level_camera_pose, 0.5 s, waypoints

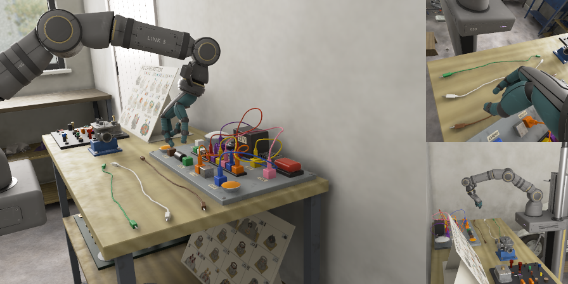R -97 232 884, 10 89 -44, -85 31 43, 12, tips 13 22 105, 12 57 105, 6 37 62. Base. Camera 378, -2 26 96, 100 6 0
R476558471510589456415531543012t500500500i500500500m500500500 B500500500

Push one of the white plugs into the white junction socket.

R470576460512569429401513496012t500499500i501501500
